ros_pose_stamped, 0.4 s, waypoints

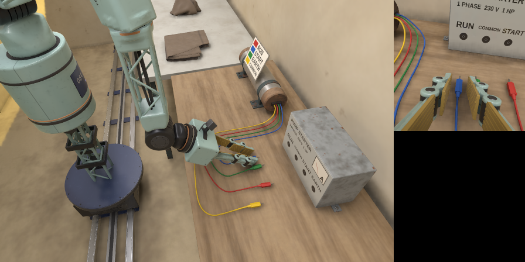R 759 -480 29, 82 0 -57, 0 -100 0, 32. Camera 553 -990 740, 5 68 -73, 99 -15 -8
pose: {position: {x: 0.7593, y: -0.4801, z: 0.0295}, orientation: {x: -0.886, y: -0.002, z: -0.464, w: 0.001}}
gripper: {position: 0.0318}

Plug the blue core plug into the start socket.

pose: {position: {x: 0.7595, y: -0.4802, z: 0.0290}, orientation: {x: -0.885, y: -0.002, z: -0.465, w: 0.001}}
gripper: {position: 0.0000}
